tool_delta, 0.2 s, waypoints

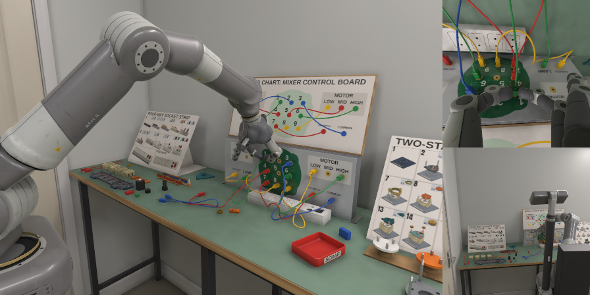R 148 264 1001, 29 84 45, -77 -8 64, 8, tips 0 -18 158, 30 106 171, 0 13 161, -30 122 159. Base. Camera 416, 0 22 98, 100 1 0

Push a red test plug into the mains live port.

R510505478500500500508t500497500i500511493m500504500r500502498 B500500500
